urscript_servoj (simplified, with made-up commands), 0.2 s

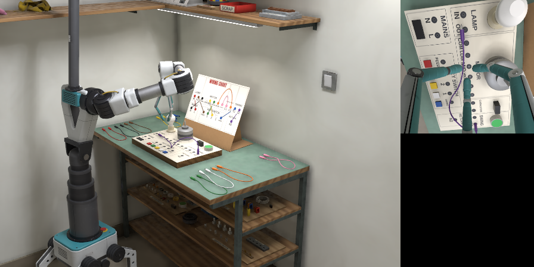R joints 119 45 -107 102 -74 87 -80, 506 -152 978, 0 0 -100, 69 -73 0, 22, tips 0 -17 200, 15 9 199, -15 8 200. Torso joints 285. Base. Camera -1495 -2255 1935, 69 64 -34, 68 -74 0
servoj([2.0725, 0.7906, -1.8649, 1.7750, -1.2992, 1.5215, -1.3931])
rq_move(223)
set_thumb([0.000, -0.017, 0.200])
set_index([0.015, 0.009, 0.199])
set_middle([-0.015, 0.008, 0.200])
set_torso([0.285])
set_base([0.000, 0.000, 0.0000])

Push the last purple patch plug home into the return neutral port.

servoj([2.0143, 0.7102, -1.8248, 1.7443, -1.3202, 1.5093, -1.7062])
set_thumb([0.000, -0.017, 0.199])
set_index([0.015, 0.008, 0.199])
set_base([0.000, 0.000, 0.0001])
